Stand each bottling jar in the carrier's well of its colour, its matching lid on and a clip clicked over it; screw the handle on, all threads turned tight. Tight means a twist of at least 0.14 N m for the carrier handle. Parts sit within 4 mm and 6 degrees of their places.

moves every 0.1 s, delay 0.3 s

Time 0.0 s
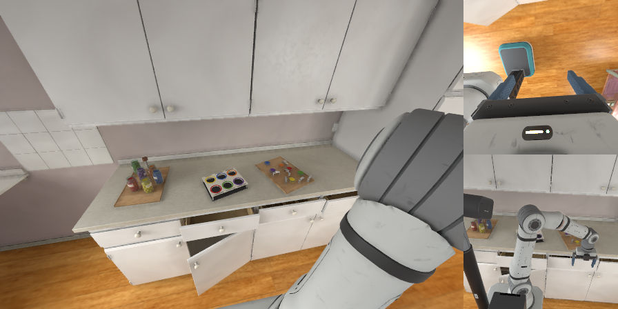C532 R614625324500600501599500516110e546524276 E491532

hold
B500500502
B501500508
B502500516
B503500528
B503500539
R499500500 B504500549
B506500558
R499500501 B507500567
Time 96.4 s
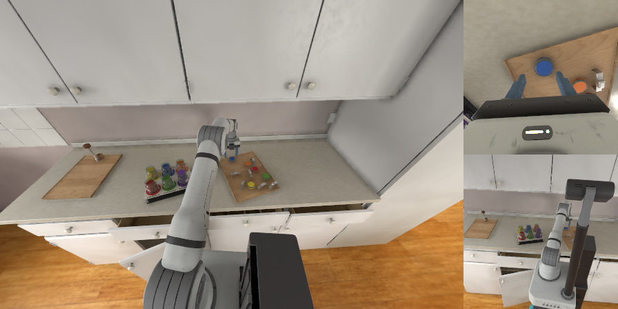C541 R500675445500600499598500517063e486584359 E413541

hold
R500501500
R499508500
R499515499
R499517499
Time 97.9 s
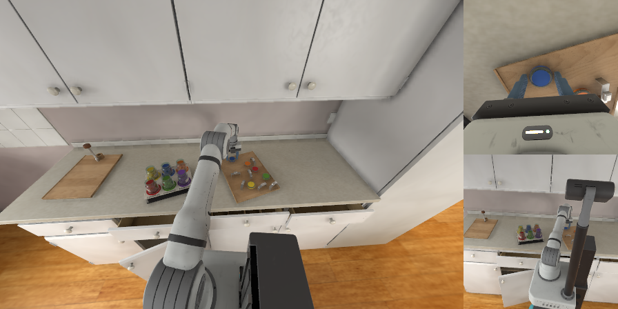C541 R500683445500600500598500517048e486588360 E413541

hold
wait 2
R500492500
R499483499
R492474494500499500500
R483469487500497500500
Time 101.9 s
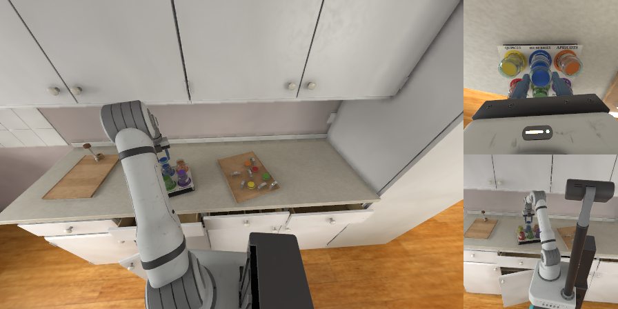C541 R404651407500600500591500542047e439550333 E413541

R500513500
R500510500
R500505500
hold
hold
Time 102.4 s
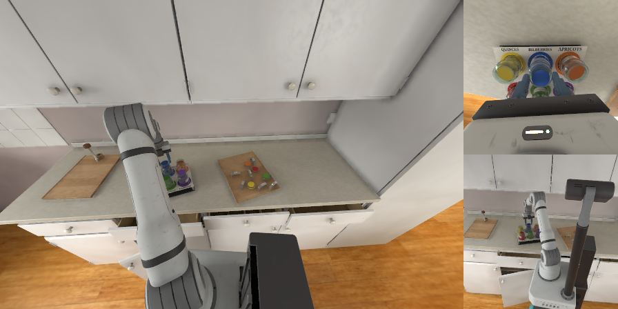C541 R404659407500600499591500542048e438553335 E413541

R500501500500500500516
hold
R500501500
hold
hold
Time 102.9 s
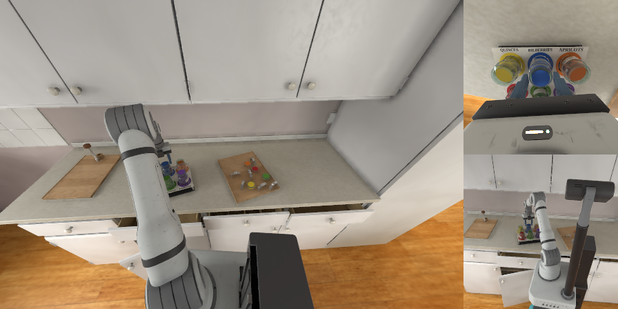C541 R404659407500600500591500542060e438553335 E413541

hold
R500491500
R501482500
R505474498500498500500
R512472496500496500500
R526476491500494500500
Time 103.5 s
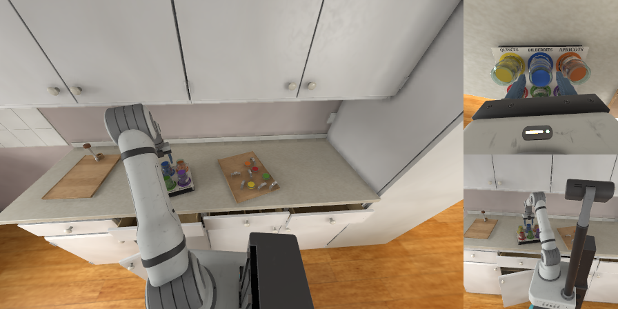C541 R404655407500600500591500542063e438551334 E413541

R541484486500492500500
R549492484500492500500
R551498484500492500500
R551502486499492500500
R552504488499493500500
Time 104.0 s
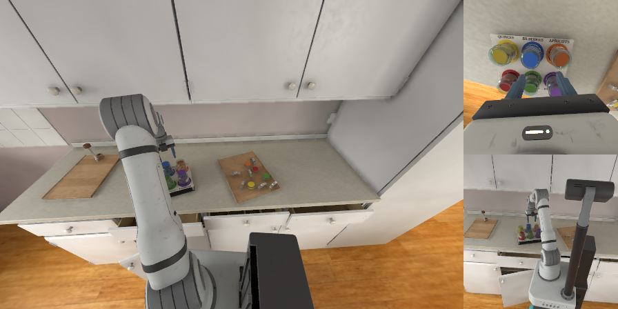C541 R418645403500600500586500551063e448541326 E413541

R553506490500493500500
R553507490500492500500
R552508492500492499500
R552509493500493499500
R552510494500493500500
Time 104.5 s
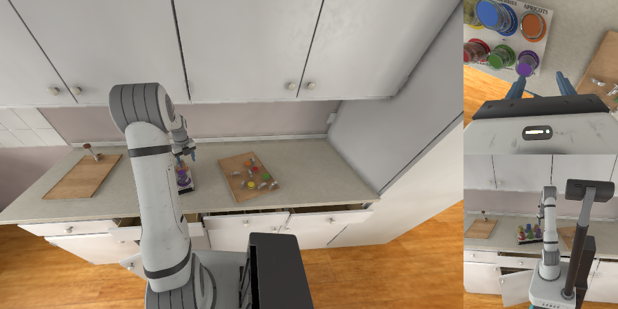C541 R449647396499600500577501564063e461535321 E413541

R553510494500493500500
R553510494500493499500
R552511496500492499500
R551512496500492500500
R552513496500493500500
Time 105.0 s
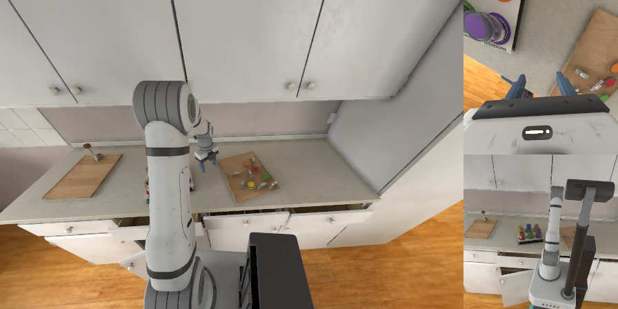C541 R478653392500600500567500574063e473535321 E413541

R552515496500493499500
R551517496500492499500
R549519497500492500500
R548522498500492500500
R542525499500493499500
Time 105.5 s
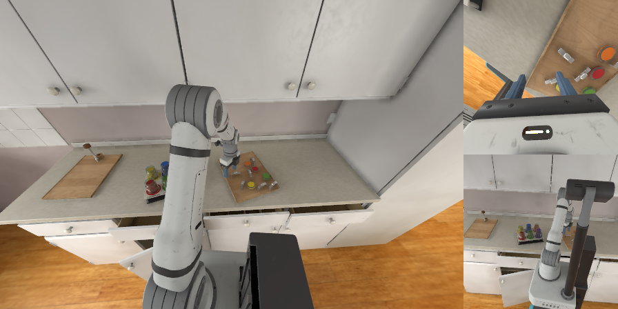C541 R504660391500600500557500582063e487539325 E413541

R534526500500494499500
R522520501500495500500
R512514501500497500500
R505507500
hold
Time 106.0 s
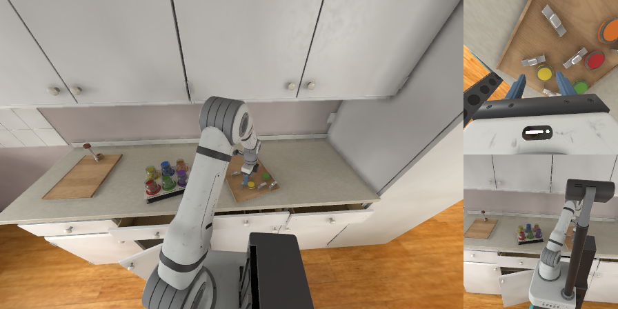C541 R526673390500600500545500589063e500549331 E413541

hold
hold
hold
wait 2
R499500500
hold
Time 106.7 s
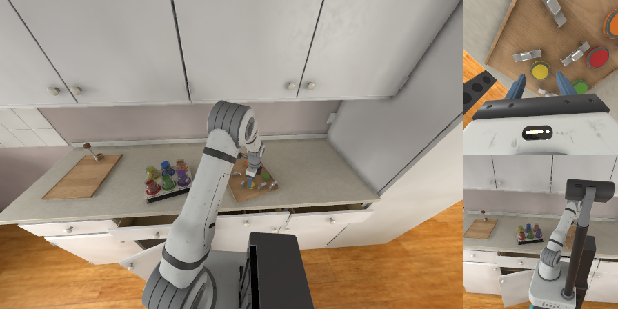C541 R528675390500600500544500590063e501550332 E413541

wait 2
R500507500
R500515499
R500517499
R500514500
R499509500
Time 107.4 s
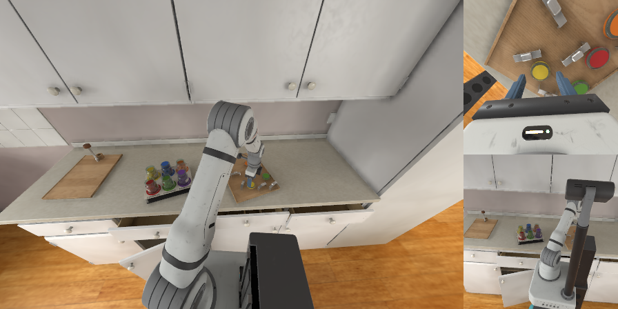C541 R528678390500600500544500590063e501552333 E413541

hold
hold
R500499499500500500476
hold
hold
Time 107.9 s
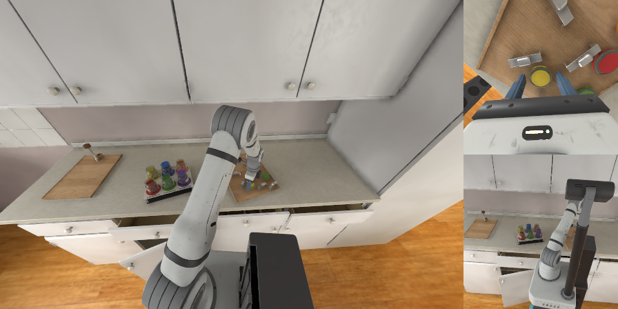C541 R528683390500600500544500590063e502554335 E413541

hold
hold
hold
hold
hold
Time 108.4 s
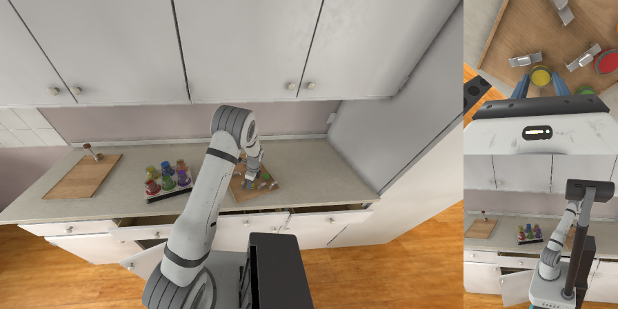C541 R528682390500600500544500590047e502554335 E413541

R500491500
R499481501
R494467501500502500500
R487457501500505500500
R475456502500506500500
R463463503500506500500
R454473504500506500500
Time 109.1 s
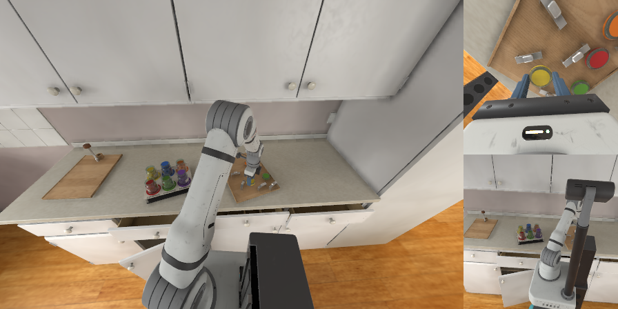C541 R525669390500600500547500588047e498546329 E413541

R449481504500506500500
R447486505500506500500
R446488505500506500500
R446489504500505500500
R446490503500505501500
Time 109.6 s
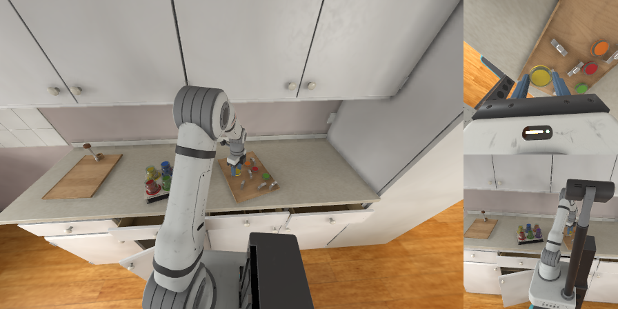C541 R498655392501600500558499582047e483537322 E413541

R446491504500505501500
R447491505500505500500
R446491505500505500500
R446491504500506501500
R446491504500506501500
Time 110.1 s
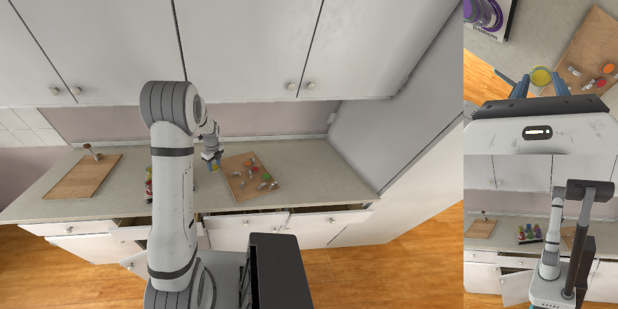C541 R468650394501600500565499576047e470535320 E413541

R446491504500505500500
R446492504500505500500
R446493504500505501500
R446495504500505501500
R446497504500505500500
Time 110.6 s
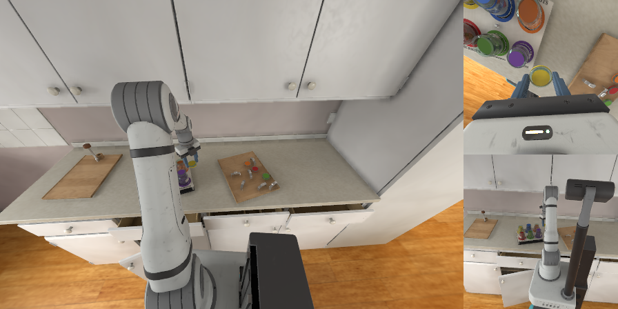C541 R438645396501600500573500568047e458535320 E413541

R445499505500506500500
R445502504500506501500
R446504504500505501500
R447507504500505500500
R450511504500505500500
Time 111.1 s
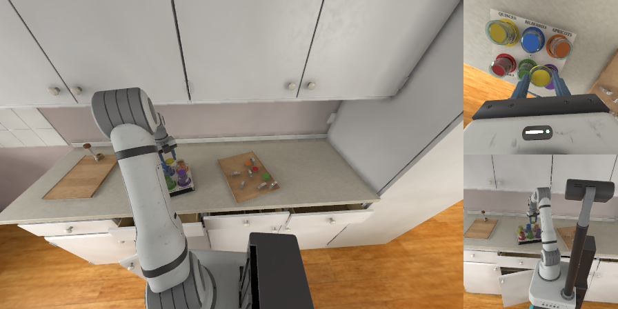C541 R411644398500600500579500561047e444541324 E413541

R457513504501505501500
R470510503501504501500
R482507502
R492504501
hold
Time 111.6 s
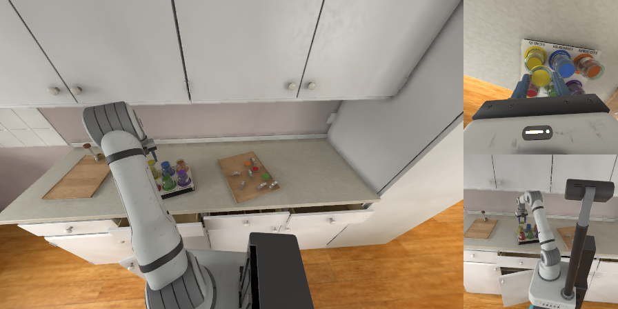C541 R387650400500600500584500554047e431550329 E413541

hold
hold
hold
hold
hold
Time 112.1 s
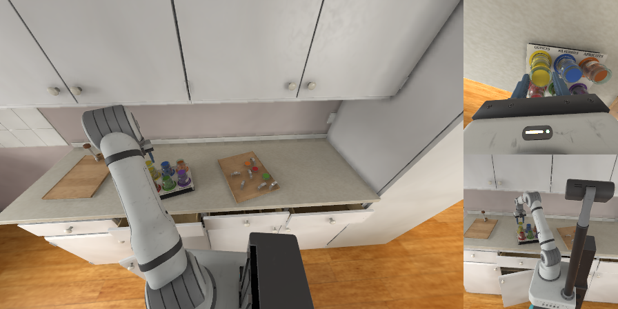C541 R385651400500600500584500554047e430552330 E413541

hold
R501505500
R500511500
R500515500
R500515500
R500513500
R500510500
hold
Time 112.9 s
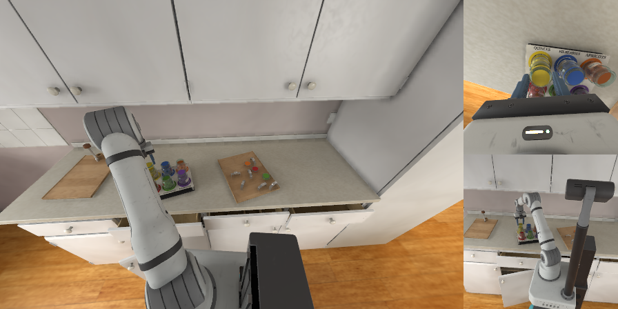C541 R385656400500600500584500554047e429554331 E413541

hold
hold
R500503500500500499516
hold
hold
hold
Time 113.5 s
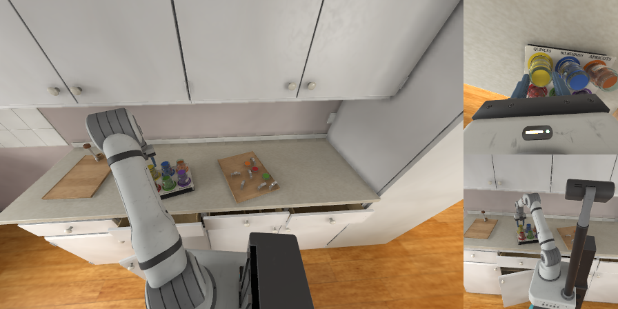C541 R385658400499600500584500554047e428555332 E413541

hold
hold
hold
hold
R500491500
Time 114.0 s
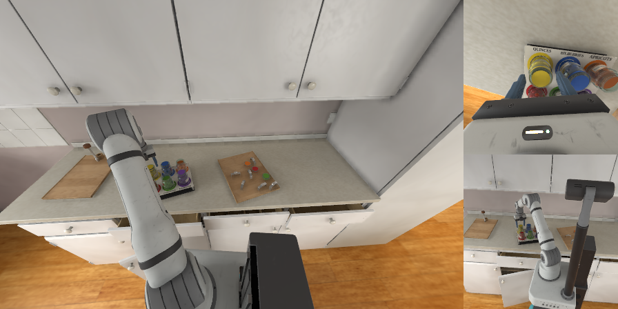C541 R385659400500600500584500554063e428555332 E413541

R501481500500501500500
R503474500500504500500
R507473500500508500500
R516477500500513500500
R526483499500516500500
R535490499500518500500
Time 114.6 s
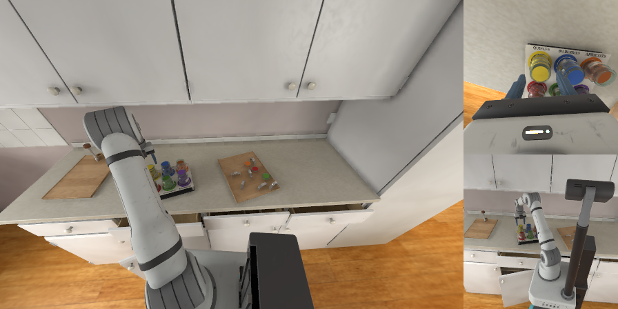C541 R386651400500600500587500550063e431551329 E413541

R542495500500519500500
R546499501500519500500
R548502502500519500500
R549505504500519500500
R548507506500519500500
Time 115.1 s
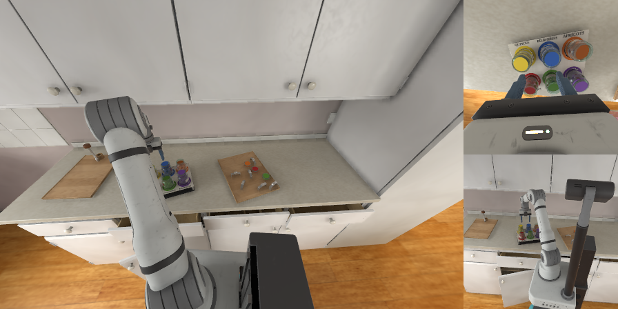C541 R406645400500600500599500516063e441543326 E413541

R548508508500519500500
R547509510500519499500
R547510511500519499500
R547511512500519500500
R547511513500519500500
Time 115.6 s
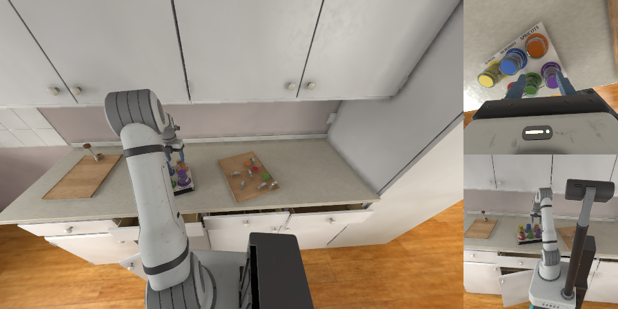C541 R430648404499600500599501484063e453541328 E413541

R546511513500519499500
R546512514500519499500
R546512515500518500500
R546512515500518500500
R546512515500519499500
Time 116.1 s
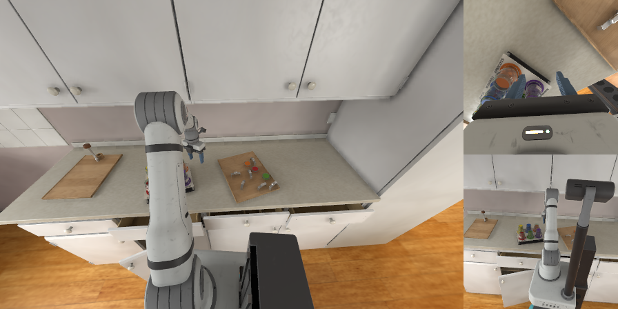C541 R458655411500600500584500446063e464545334 E413541

R545513515500519499500
R545513516500519500500
R546513516501519500500
R546513515501519499500
R545514515500519499500
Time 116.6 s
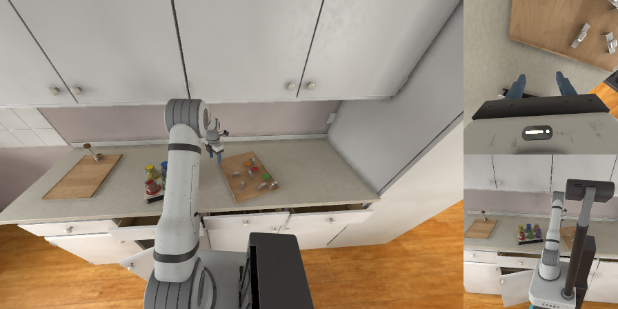C541 R480661419500600499563500422063e476554342 E413541

R545514515500519500500
R546514515500519500500
R545514513500519499500
R542514512501518499500
R538512510501516500500
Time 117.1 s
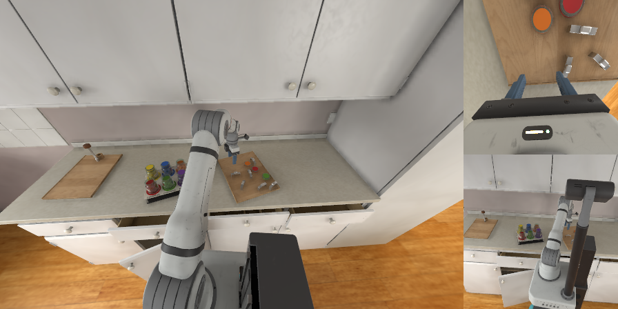C541 R508669428499600499528500404063e489566349 E413541

R528509506500511500500
R516506503500507499500
R507503502
hold
hold
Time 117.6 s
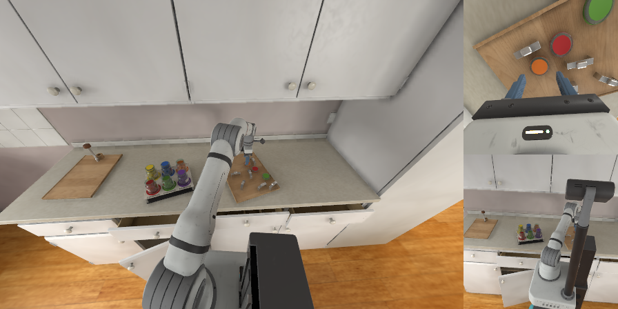C541 R525675433499600499504499400063e498578353 E413541

hold
hold
hold
R500501500500502500500
R500503500500504500500
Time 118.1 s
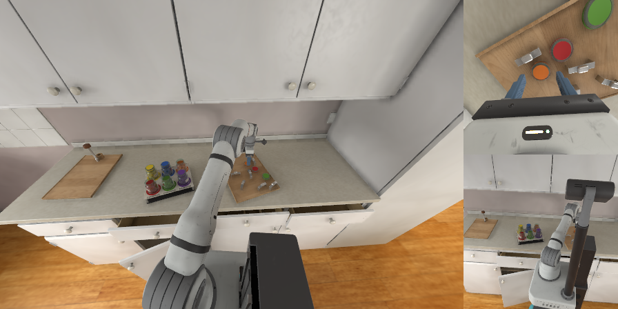C541 R526675433500600500502500400063e499578353 E413541

R499509500500506500500
R499516499500506500500
R500517499
R500512500500501500500
R500506500
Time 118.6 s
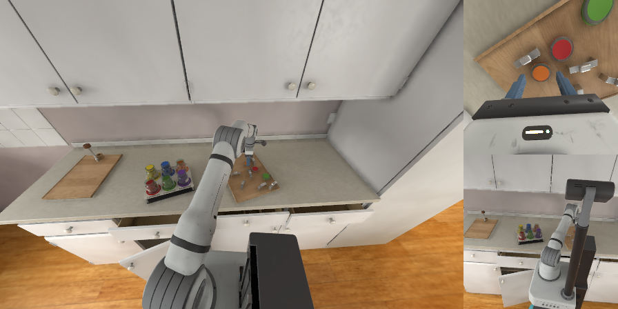C541 R526679433500600500494500400063e499580354 E413541

hold
hold
R500499500500500500476
hold
hold
hold
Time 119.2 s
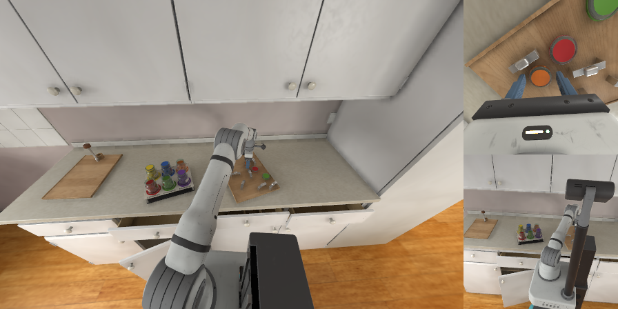C541 R526683433500600500493500400063e500582355 E413541

hold
hold
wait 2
R500492500
R499484500500499500500
R496480499500494500500
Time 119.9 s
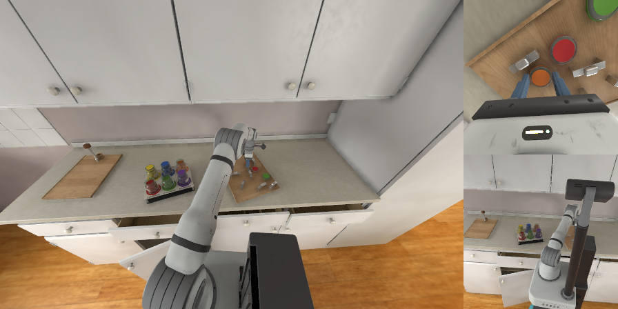C541 R526683433500600500493500400048e500582354 E413541

R491480497500489500500
R484480495500485500500
R478481493500483500500
R473484491500482501500
R470487490500481501500
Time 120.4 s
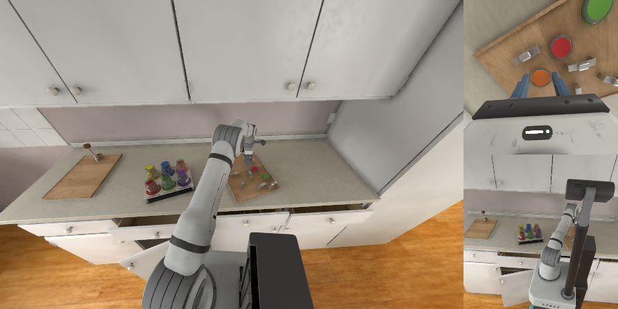C541 R522673432500600500508500400048e497574352 E413541

R469488490499482500500
R467489490499482500500
R466490489500482500500
R465491489500482500500
R464491488500481501500
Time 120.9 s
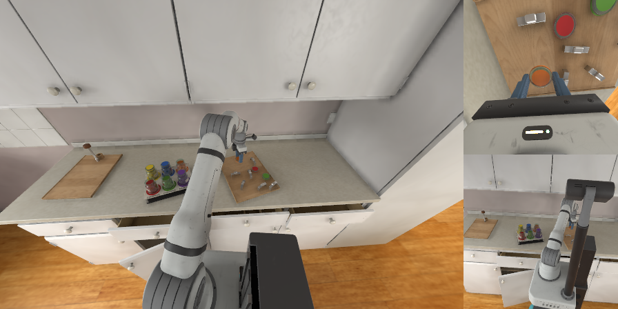C541 R506666427500600500542500409048e488563347 E413541

R464492489500481501500
R464492489500482500500
R464492489500482500500
R464492489499482500500
R464492490499482500500
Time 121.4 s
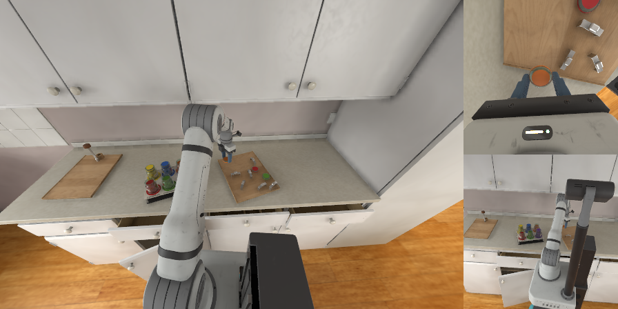C541 R488662421500600500568500427048e478553342 E413541

R463492491500482500500
R463491491500482501500
R464491492500482501500
R464491493500482500500
R463492494499481500500
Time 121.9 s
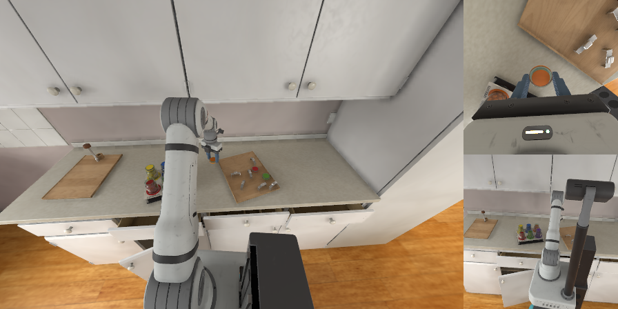C541 R468657415500600500589500454048e468548337 E413541

R462491496499481500500
R463492498500482501500
R463493499500482501500
R463494501500482500500
R463496503500482500500
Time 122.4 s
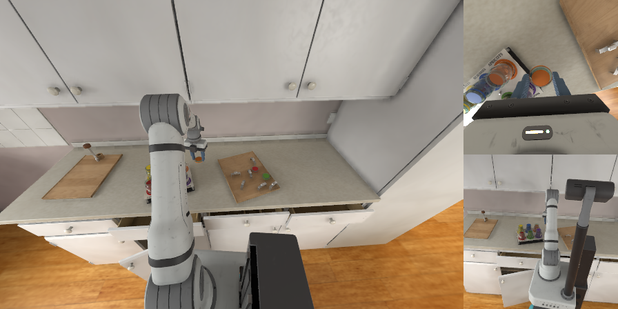C541 R448653412500600500599500488048e459545334 E413541

R465498505500483500500
R470499506500485501500
R479500505500490501500
R487500503500494500500
R494500501500497500500
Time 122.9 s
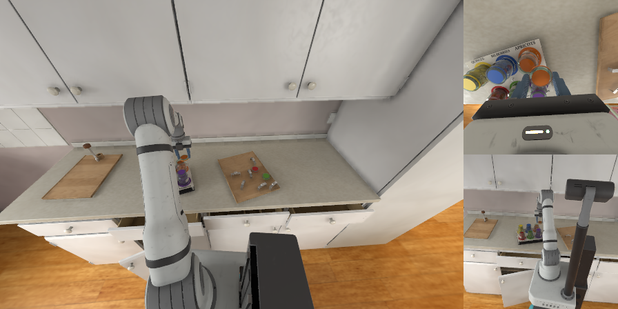C541 R429650413500600500598500521048e450548335 E413541

hold
R500500500
hold
R500500500
R500505500
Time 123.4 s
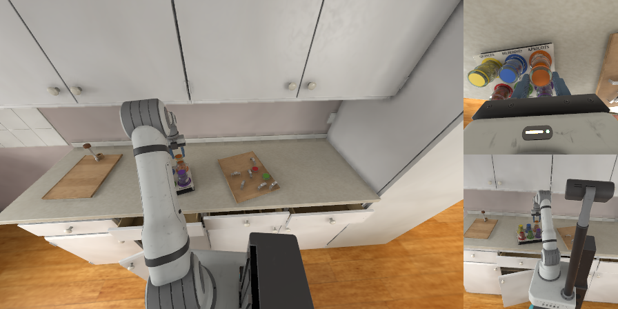C541 R423651414500600500596500529048e448550336 E413541

R500511500
R500515500
R500515500
R500513500
R500510500
hold
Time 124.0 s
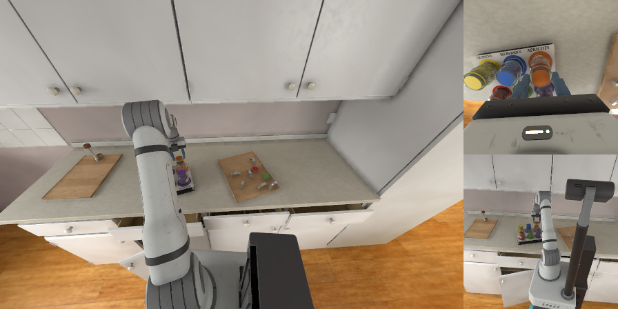C541 R423657414500600500596500529048e448552338 E413541

hold
R500503500500500500516
hold
hold
hold
